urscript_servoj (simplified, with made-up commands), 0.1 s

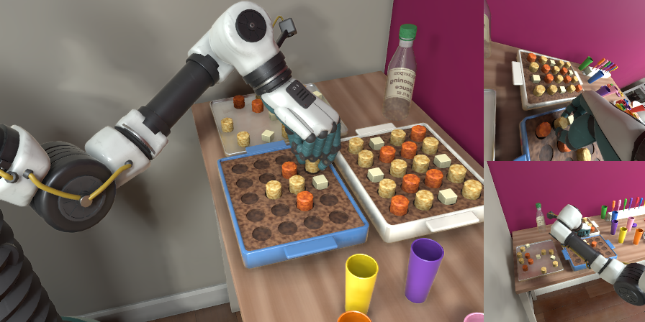R joints 34 8 83 -30 -101 69, 531 -388 50, -1 0 -100, 16 -99 0, 8, tips 15 31 124, 16 64 125, 6 45 62, -10 42 56, -22 42 51. Torso joints 259. Base. Camera 71 -700 487, 55 56 -61, 67 -74 -8
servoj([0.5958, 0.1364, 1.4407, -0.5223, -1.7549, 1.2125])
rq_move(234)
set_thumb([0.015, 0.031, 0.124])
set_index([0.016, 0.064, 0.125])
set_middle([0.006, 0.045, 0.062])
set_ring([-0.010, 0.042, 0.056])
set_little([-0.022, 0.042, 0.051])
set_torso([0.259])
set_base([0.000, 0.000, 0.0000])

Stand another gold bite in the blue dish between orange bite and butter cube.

servoj([0.5872, 0.1352, 1.4393, -0.5220, -1.7464, 1.2192])
rq_move(255)
set_thumb([0.016, 0.040, 0.121])
set_index([0.017, 0.055, 0.122])
set_little([-0.021, 0.042, 0.051])
set_base([0.000, 0.000, 0.0003])
